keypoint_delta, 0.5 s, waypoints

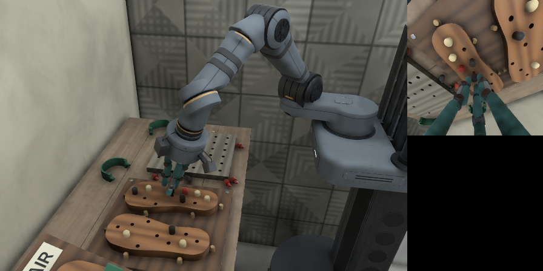R -92 590 679, -28 95 14, -2 14 -99, 19. Camera 648, 0 54 84, 100 0 0

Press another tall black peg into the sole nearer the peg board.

R499505500501501496501499505
